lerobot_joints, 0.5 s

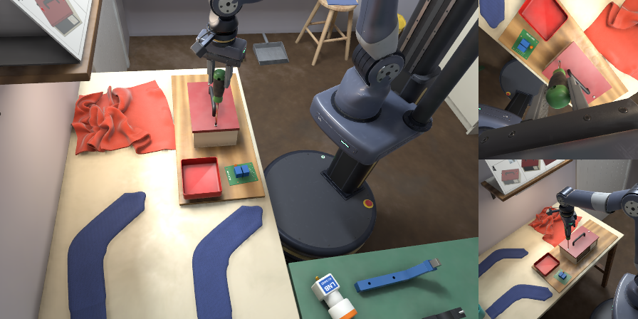R joints 19 28 80 0 72 -58, 490 -152 279, 1 -1 -100, 63 -78 1, 32. Torso joints 501. Base. Camera 857 418 843, -38 -47 -80, -83 55 8
{"j1.pos": 19.4, "j2.pos": 27.6, "j3.pos": 79.9, "j4.pos": -0.3, "j5.pos": 71.8, "j6.pos": -58.2, "grip.pos": 29, "t1.pos": 501.0, "forward.pos": 0.0, "left.pos": 0.0, "turn_left.pos": 0.0}

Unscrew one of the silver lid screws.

{"j1.pos": 19.6, "j2.pos": 27.7, "j3.pos": 80.5, "j4.pos": -0.6, "j5.pos": 71.4, "j6.pos": -105.8, "grip.pos": 1, "t1.pos": 500.6, "forward.pos": 0.0, "left.pos": 0.0, "turn_left.pos": 0.0}
